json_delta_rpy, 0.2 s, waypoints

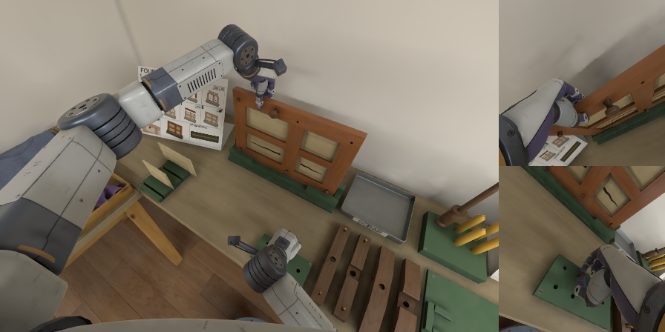R 359 -71 20, 5 -7 -100, 87 -49 8, 2, tips 17 34 106, 18 57 109, 7 45 63, -10 43 56, -22 41 51. L 714 3 309, 0 0 -100, -87 50 0, 18, tips 12 -32 126, 22 -66 128, 3 -65 128, -10 -40 66, -22 -39 59. Base. Head 4 50. Camera 126 6 697, 64 5 -77, 7 -100 0

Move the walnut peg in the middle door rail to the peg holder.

{"right": {"position": {"x": 0.6, "y": 0.0, "z": 1.7}, "grip": 0.08, "thumb": {"thumb_x": 0.0, "thumb_y": -5.1, "thumb_z": 0.1}, "index": {"index_x": -1.0, "index_y": 4.0, "index_z": 0.0}, "middle": {"middle_x": 0.0, "middle_y": 0.1, "middle_z": 0.0}, "ring": {"ring_x": -0.1, "ring_y": 0.3, "ring_z": -0.2}, "little": {"little_x": 0.4, "little_y": 0.0, "little_z": 0.0}}, "left": {"position": {"x": 0.3, "y": -0.1, "z": -0.7}, "rotation": {"roll": 0.0, "pitch": 0.1, "yaw": 0.0}, "grip": 0.04, "thumb": {"thumb_x": 3.3, "thumb_y": -26.7, "thumb_z": -8.9}, "index": {"index_x": -1.2, "index_y": 9.1, "index_z": -2.6}, "middle": {"middle_x": 1.0, "middle_y": 11.4, "middle_z": -3.8}, "ring": {"ring_x": 0.0, "ring_y": 0.5, "ring_z": -0.7}, "little": {"little_x": 0.1, "little_y": -0.1, "little_z": 0.0}}, "base": {"forward": -0.1, "left": -0.1, "turn_left": 0.0}}
